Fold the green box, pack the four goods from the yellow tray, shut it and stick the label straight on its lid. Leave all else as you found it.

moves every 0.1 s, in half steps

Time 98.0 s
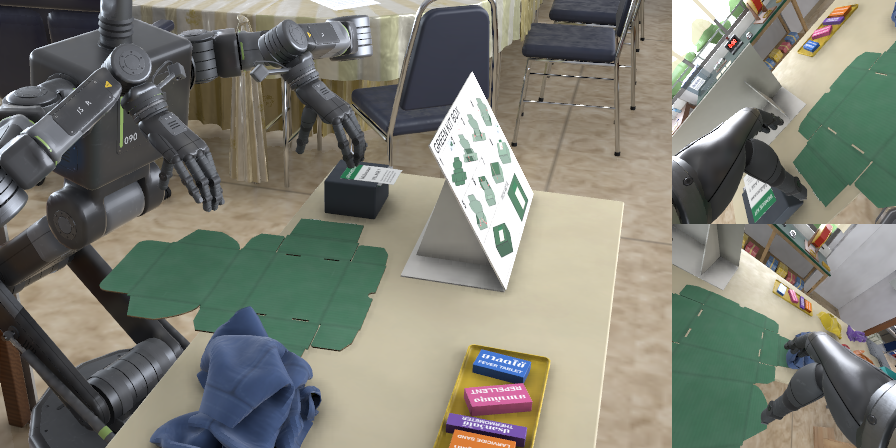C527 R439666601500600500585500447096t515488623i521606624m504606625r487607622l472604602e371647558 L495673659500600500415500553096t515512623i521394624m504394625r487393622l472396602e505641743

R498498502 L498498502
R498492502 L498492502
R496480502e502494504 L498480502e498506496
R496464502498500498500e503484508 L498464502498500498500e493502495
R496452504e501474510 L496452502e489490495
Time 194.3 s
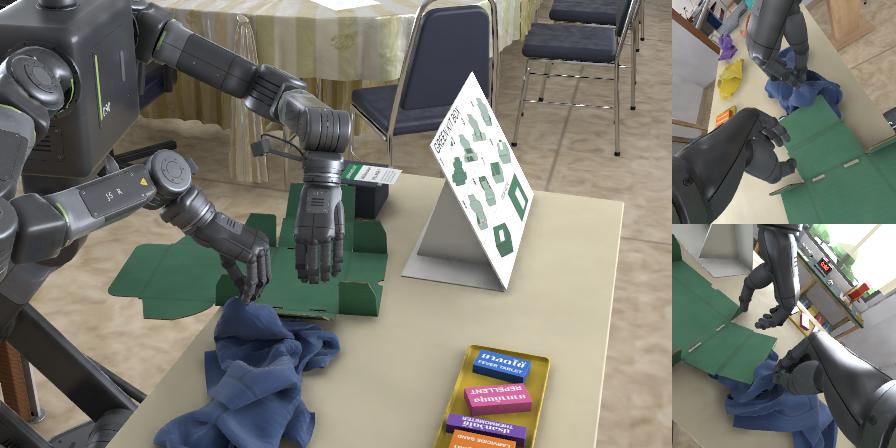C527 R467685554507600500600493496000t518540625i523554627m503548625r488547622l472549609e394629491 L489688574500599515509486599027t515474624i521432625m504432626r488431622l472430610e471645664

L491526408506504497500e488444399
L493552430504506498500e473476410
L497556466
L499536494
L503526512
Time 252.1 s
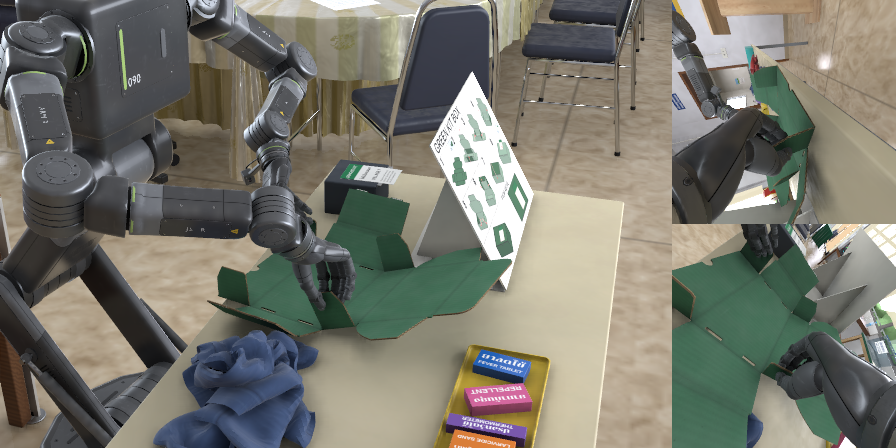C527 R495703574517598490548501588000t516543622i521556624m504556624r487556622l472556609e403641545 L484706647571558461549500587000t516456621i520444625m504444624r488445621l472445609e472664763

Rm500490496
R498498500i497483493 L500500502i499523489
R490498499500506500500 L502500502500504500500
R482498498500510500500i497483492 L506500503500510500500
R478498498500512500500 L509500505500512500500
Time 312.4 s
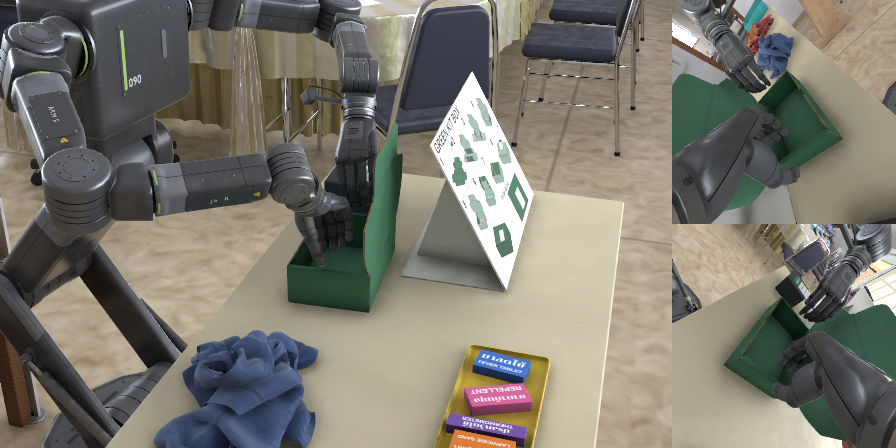C527 R495691595521598499522496598029t514525624i521568625m504569625r487570621l473572610e409640548 L509689650517599497523499597052t515487624i521419625m504420625r487419622l472417609e498632751

R478482484500514504500 L495472527500490500500
R460468466503528508500e449474469 L490446555502478500500
R444462447503534508500e430466463 L490440579504466502500
R436468440503534508500 L493452587504456504500
R433476430501532508500 L499466593506454503500
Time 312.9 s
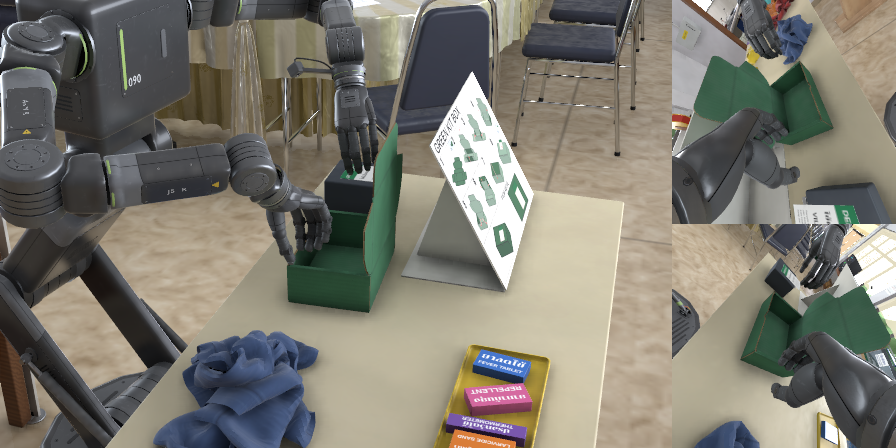C527 R484684585515599496543497590029t514525624i521568625m504569625r487570621l473572610e396635541 L507679665516599502500498600052t515487624i521419625m504420625r487419622l472417609e491625765

R434482426501530508500 L502474596506458503500
R434486422503526506500 L504480600504460502500
R432488422503524506500 L504486596504466502500
R432492422501522506500 L500492562504480502500
R434494422501520506500
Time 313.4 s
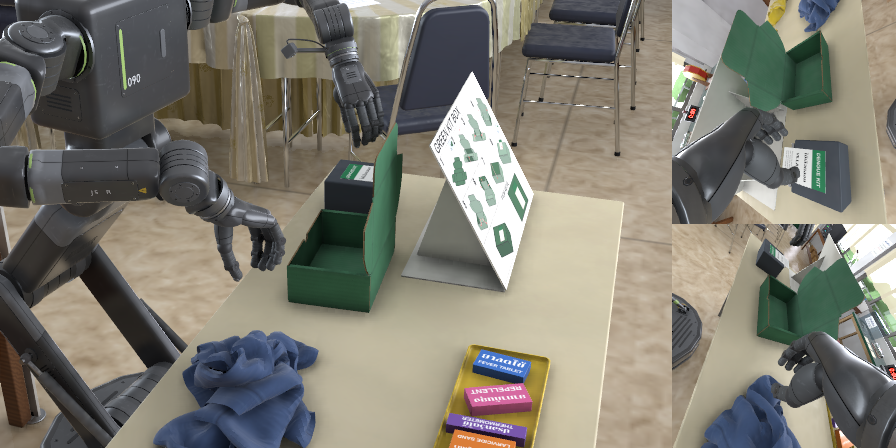C527 R464681563508600495565499576029t514525624i521568625m504569625r487570621l473572610e373628537 L508674689512599510468494595052t515487624i521419625m504420625r487419622l472417609e476619782

R436496420501518506500
R440498424503518506500 L502500498
R463498453
R486500483500504502500
L502500502
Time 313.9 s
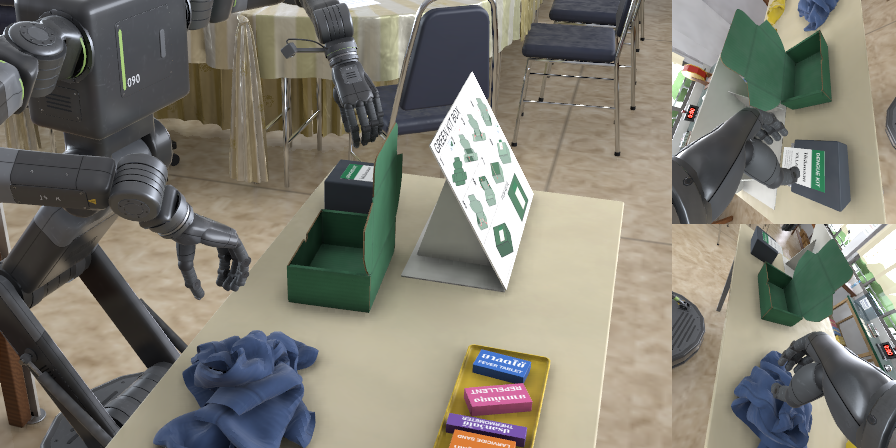C527 R454680550505600495572500569029t514525624i521568625m504569625r487570621l473572610e360624538 L508674688512599511468493595052t515487624i521419625m504420625r487419622l472417609e476619782

R502498502
hold
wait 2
R502500500 L502498498
hold
hold
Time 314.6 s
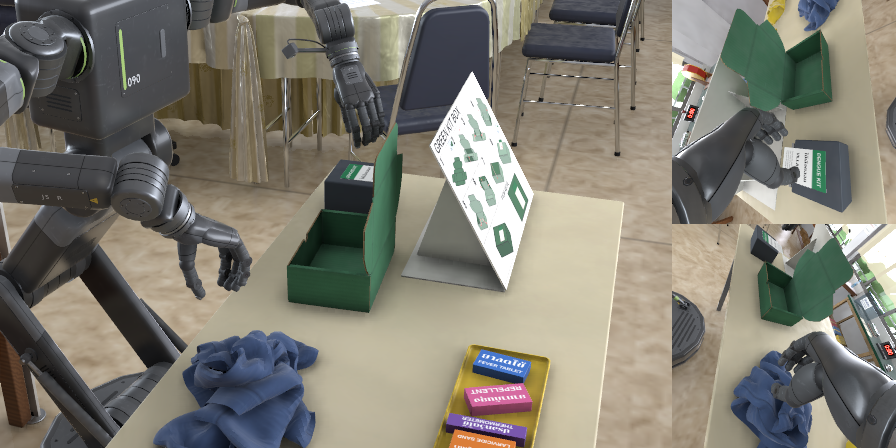C527 R454681550505600495572500569029t514525624i521568625m504569625r487570621l473572610e360624538 L508674688512599511469493595052t515487624i521419625m504420625r487419622l472417609e477619781

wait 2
Rt501499500i500502501m500501500
Rt500491501i501511502m500506501r500494498l500498499
Rt500478502i502524502m501518503r501482486l502486495
Rt500469500i502528500m502529502r502471466l506471480
Rt501473497i502524497m502530499r502479457l506471463
